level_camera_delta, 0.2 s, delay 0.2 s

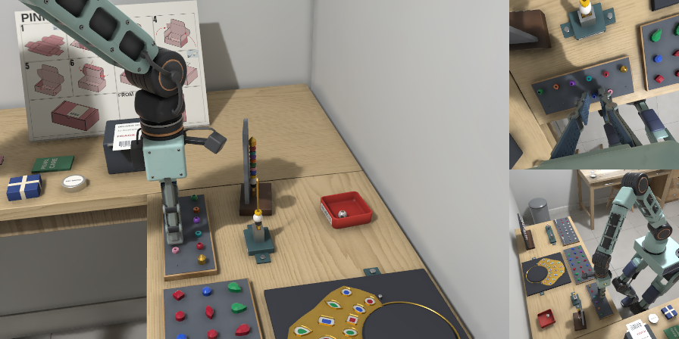R -148 557 725, 0 100 -1, 16 -1 -99, 22. Base. Camera 594, -1 52 85, 100 2 0

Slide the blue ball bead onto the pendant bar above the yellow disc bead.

R500502500500500500484 B500500500
